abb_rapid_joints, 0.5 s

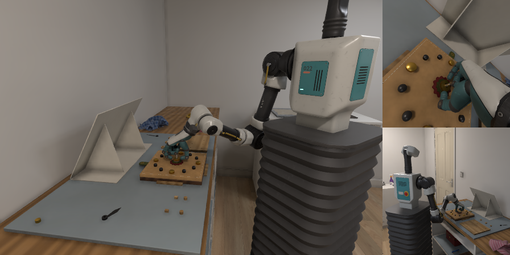R joints 0 12 117 -13 -88 40, 409 -340 49, -1 0 -100, 77 -64 0, 20, tips 17 23 107, 17 72 108, 7 44 74, -10 40 66, -21 40 59. Torso joints 391. Base. Camera 775 398 434, -49 -82 -28, -86 51 0
MoveAbsJ [0.2,11.7,116.5,-12.5,-88.0,39.7], vmax, fine, tool0;
g_MoveTo 19.7;
Set_thumb [16.7,22.9,106.8];
Set_index [16.6,71.5,108.0];
Set_middle [6.6,43.5,74.0];
Set_ring [-9.7,40.3,65.8];
Set_little [-21.0,39.6,59.2];
Set_torso [390.7];
Set_base [0.0,0.0,0.0];

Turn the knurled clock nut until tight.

MoveAbsJ [-8.2,43.9,119.3,43.7,-65.3,0.6], vmax, fine, tool0;
g_MoveTo 20.1;
Set_thumb [16.7,22.8,106.8];
Set_index [16.5,71.5,108.0];
Set_middle [6.6,43.5,74.1];
Set_ring [-9.7,40.0,65.8];
Set_little [-20.7,39.6,59.2];
Set_base [0.0,0.1,0.0];
